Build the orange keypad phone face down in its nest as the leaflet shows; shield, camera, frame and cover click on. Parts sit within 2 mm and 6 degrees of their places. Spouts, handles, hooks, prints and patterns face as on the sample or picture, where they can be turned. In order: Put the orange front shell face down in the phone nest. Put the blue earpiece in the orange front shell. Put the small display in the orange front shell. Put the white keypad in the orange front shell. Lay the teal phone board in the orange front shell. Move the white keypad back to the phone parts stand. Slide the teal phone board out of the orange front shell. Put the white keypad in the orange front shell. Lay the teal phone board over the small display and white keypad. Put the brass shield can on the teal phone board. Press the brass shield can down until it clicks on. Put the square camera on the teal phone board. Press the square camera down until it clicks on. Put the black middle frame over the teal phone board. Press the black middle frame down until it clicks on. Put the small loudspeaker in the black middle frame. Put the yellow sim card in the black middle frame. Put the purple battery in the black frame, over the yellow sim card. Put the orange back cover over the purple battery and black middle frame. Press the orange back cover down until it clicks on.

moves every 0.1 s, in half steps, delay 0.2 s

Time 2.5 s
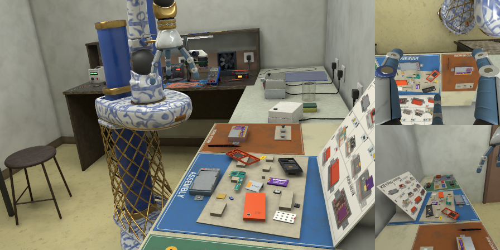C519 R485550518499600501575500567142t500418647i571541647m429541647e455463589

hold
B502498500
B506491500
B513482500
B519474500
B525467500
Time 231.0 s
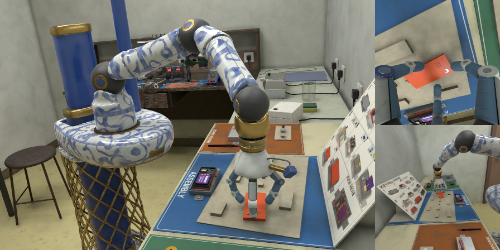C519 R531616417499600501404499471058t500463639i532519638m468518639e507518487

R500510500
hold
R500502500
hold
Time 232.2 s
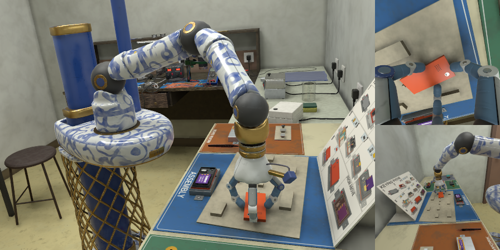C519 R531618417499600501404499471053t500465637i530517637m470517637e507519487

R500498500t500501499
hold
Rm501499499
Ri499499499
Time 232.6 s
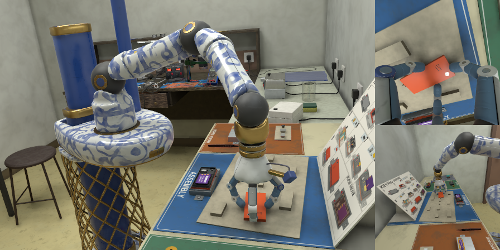C519 R531618417499600501404499471052t500465637i529517637m470517637e507519487

Rt500501500
hold
Rt500502499
hold
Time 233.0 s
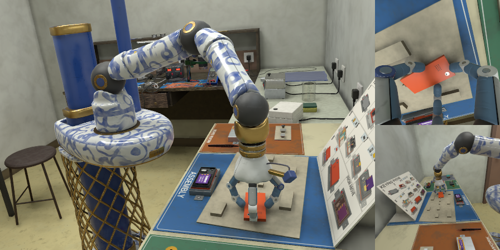C519 R531618417499600501404499471052t500465637i529517636m470517637e507519487

hold
hold
R500496500m502498499
R500492500
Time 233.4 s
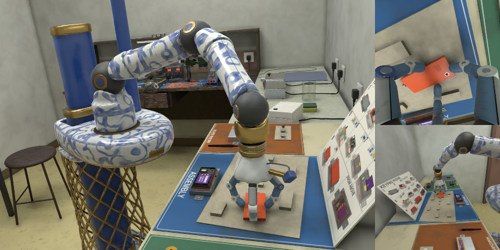C519 R531618417499600501404499471052t500465636i529516636m470518637e507519487

R499488502
R499484502
R500486500
R501490498
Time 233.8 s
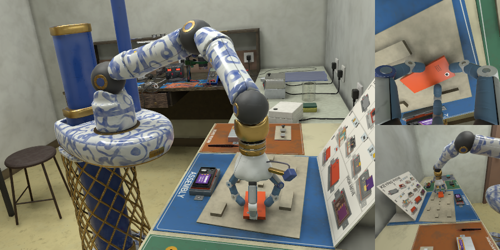C519 R531616418499600501404499471052t500465636i529516636m470518637e507518487

hold
R498498499
hold
hold
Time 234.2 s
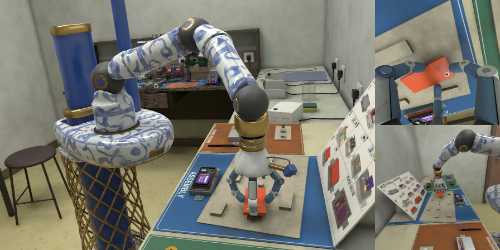C519 R531614417499600501404499471052t500465636i529516636m470518637e507517487

R499490502500498500500
R498478504500494500500
R492466512500478500500
R487460523502460501500
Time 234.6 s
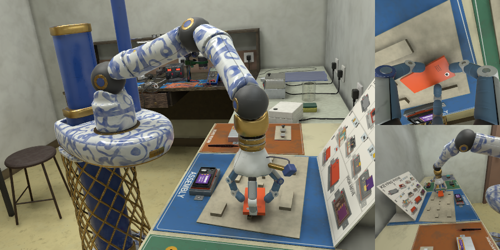C519 R531612418499600500405499469052t500465636i529516636m470518637e506515488

R482470534502440501500e488458525
R479484541500426500500
R477494545500420500500
R475498546502416501500
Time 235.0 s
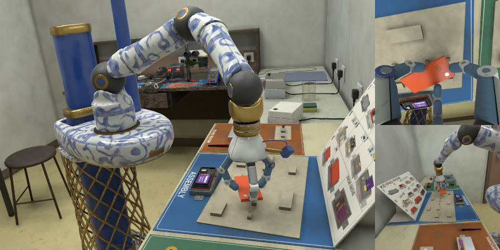C519 R528606423499600501421500438052t500465636i529516636m470518637e503506493

R475498546502416501500
R477498545502416501500
R477500545500416500500e474464514
R475500544500416500500
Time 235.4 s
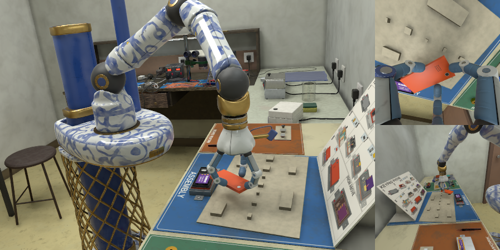C519 R523605433500600501473501404052t500465636i529516636m470518637e497495496

R475498546501416503500
R475498546501416503500
R476502546502416501500
R477504545500418500500
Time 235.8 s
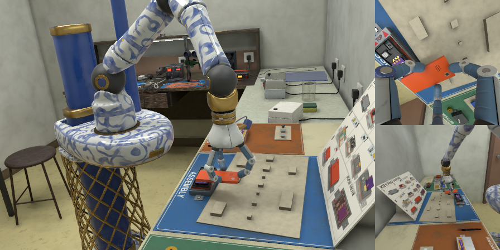C519 R517605444499600500544501410052t500465636i529516636m470518637e490487498

R475504544500418500500
R475506544502416501500
R475506544502416501500
R475506544500418500500e475480502
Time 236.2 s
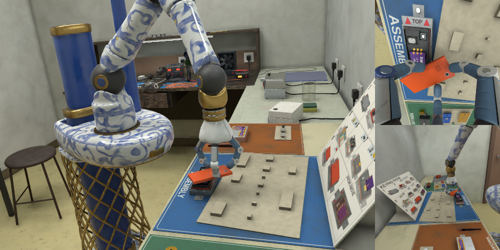C519 R512606453499600500585501447052t500465636i529516636m470518637e483481498

R476504542500422500500
R481506537502430501500
R486504526502450501500
R491502516500470500500
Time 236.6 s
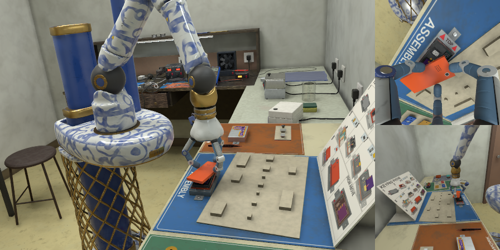C519 R507608462500600500600500505052t500465636i529516636m470518637e477477497

R496500509500486500500
hold
hold
hold
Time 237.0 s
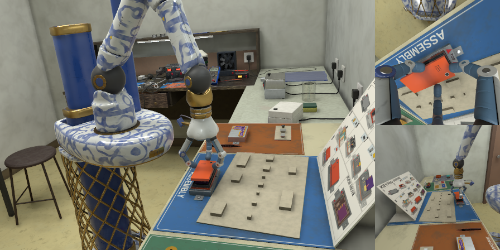C519 R505608466500600501597500525052t500465636i529516636m470518637e476476497

R498504499
R498510499
R501512498499502497500
R501510498
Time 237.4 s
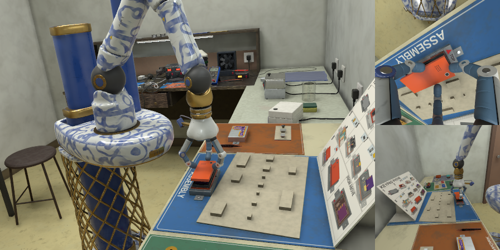C519 R505609466500600501597500525052t500465636i529516636m470518637e476476496

R500506500
R500504500
hold
hold
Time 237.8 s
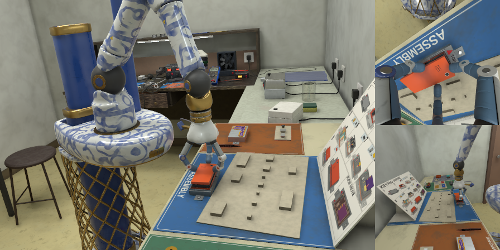C519 R505611465501600500597499524052t500465636i529516636m470518637e477477495

hold
R499502502
R499504502
R500506500
R500506500
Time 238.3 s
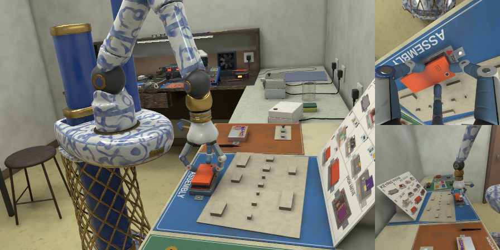C519 R505612466501600500597499524052t500465636i529516636m470518637e477477495

R500504500
hold
hold
Rt500501500
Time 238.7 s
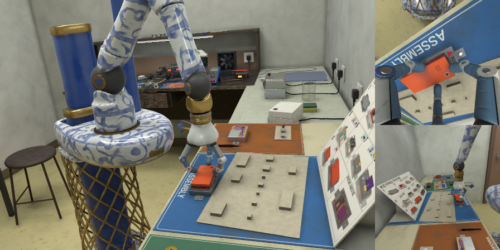C519 R505612466501600500597499524052t500465636i529516636m470518637e478478495

Rm501500500
Rt500500501i500500501m499500501
Rt500499501i501501502m498501502
Rt500497503i502501503m498501503
Rt500498502i503502503m498501502
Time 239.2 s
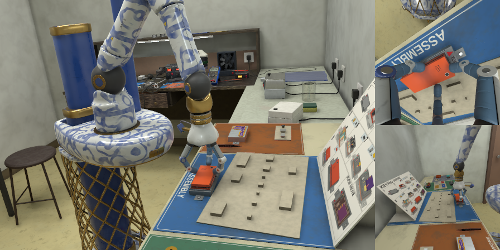C519 R505612466501600500597499524053t500465637i529517637m469518637e478478495

hold
Ri502501501
hold
R500496500
R500490500t500499501
R500488500
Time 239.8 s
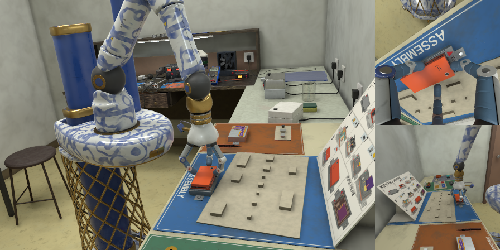C519 R505612466501600500597499524058t500463639i532519640m468519639e478478495

R500490500
R500494500
hold
hold
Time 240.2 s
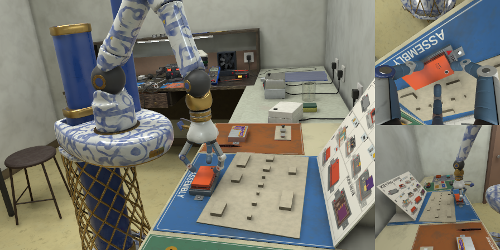C519 R505610466501600500597499524059t500462640i532519640m468519639e476477496

R499500497t500502498i498499497m502499497
R498500495t500508493i494496493m507496493
R498502490t500512493i491495493m510494494
R497504488499500502500i492495496
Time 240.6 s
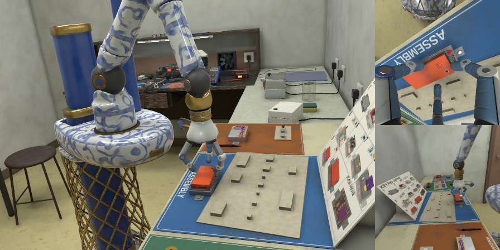C519 R505610465501600500597499524049t500467636i528516635m472517635e476477495

R496506485i498499498m502499498
R494506484i497499499m502499499
R494504484502500501500t500495503i494497497m506496497
R496504485t500491503i498499500m502499500
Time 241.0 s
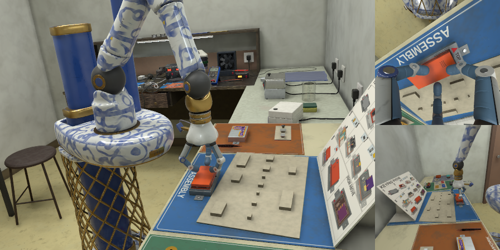C519 R504611461500600500597500524037t500474633i523513632m477514632e477478493

R499504488499500502500t500498499
R499502493t500507497i499499500m501500500
R499504497t500516493i490494495m510494495
R498508499t500499500i501500501m499500501
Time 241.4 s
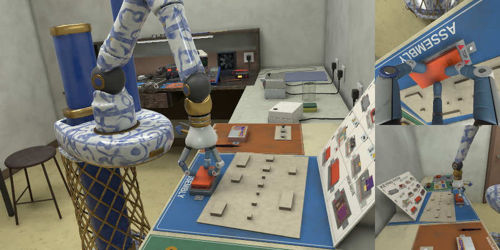C519 R504612459499600500597501524035t500471633i521512632m479512632e478479492

R500510500t500499501
R500508500
R500506500i503502501m497502501
R500510500i503502501m497502501
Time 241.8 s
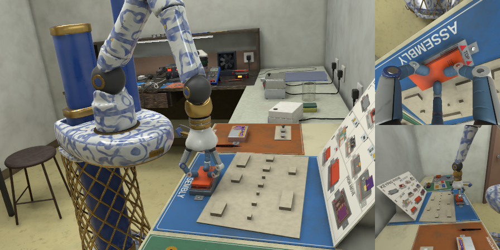C519 R504614459499600500597501524031t500475632i520511632m480511632e479480491

R500512500
R500514500i503502502
R502516501i504502502m496501502
R502518501t500499502i504502503m496501503
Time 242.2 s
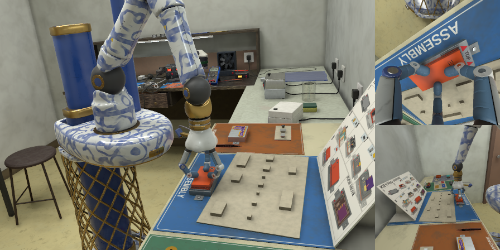C519 R503614459499600500597501524031t500476631i520512631m480512631e479480490

R502520501t500499503
R502522501i505502504m495502504
R502524501t500499504i505502505
R502522501i506502505m494502505
R502516501i504502504m496501504
R502510501t500501501i500499501m500499501
R502498501t500503500i496497499m504497499
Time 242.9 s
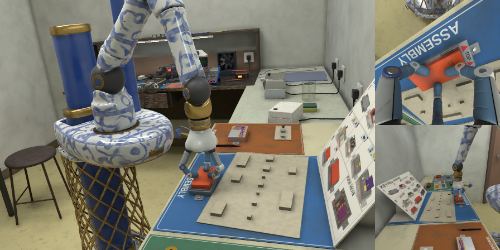C519 R503614459499600500597501524031t500476631i520512631m480512631e479480491

R502486501
R500476500i498499499m502498499
R497474501t500497501i504503502m496502502
R499480502
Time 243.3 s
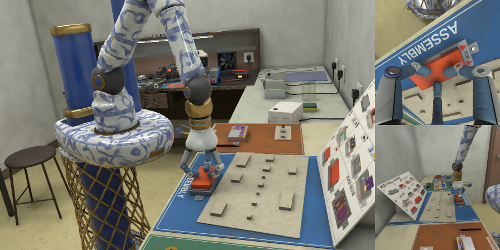C519 R504612459499600500597501524025t500478631i517510630m483510630e477478492

R500488500i504502502
hold
hold
hold
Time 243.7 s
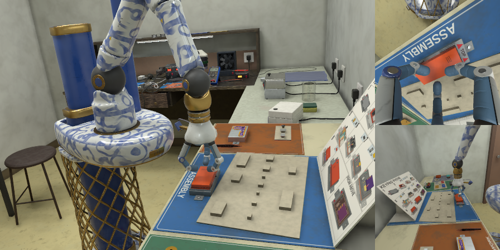C519 R503609459499600500597501524033t500475632i521512632m479512632e476477493

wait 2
R500490500t500495500i505503500m495503500
R499478502t500491503i510506505m490506505
R494460504t500488508i514508511m486508511
R490444508t500485513i514508513m486509513
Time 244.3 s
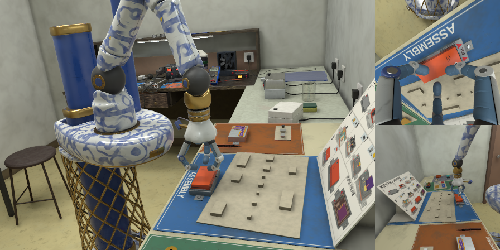C519 R503605459499600500597501524047t500469634i527516635m473516635e474476494

R483436514
R476436520502500501500t500494506
R473444521t500498502
R476454518
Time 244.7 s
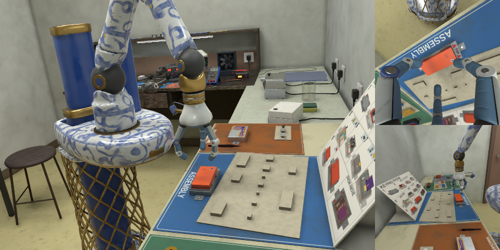C519 R500593462499600500597501524073t500456646i539522646m461523646e463468501

R483472514t500498500
R490488508t500499500
hold
R499500502
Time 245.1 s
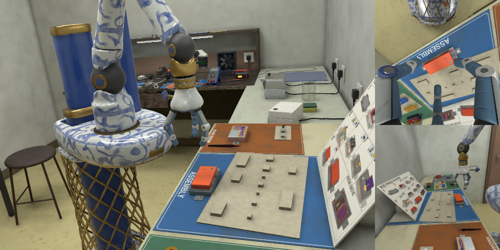C519 R496586465499600500597501524075t500455647i539522646m461523646e454465505

hold
hold
hold
hold
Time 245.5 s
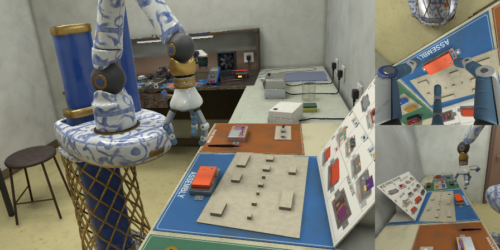C519 R496586466499600501597501524075t500455647i539522646m461523646e454465505

hold
hold
hold
hold
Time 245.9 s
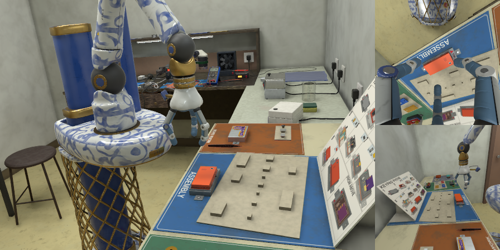C519 R496586466499600501597501524075t500455647i539522646m461523646e454465505

done
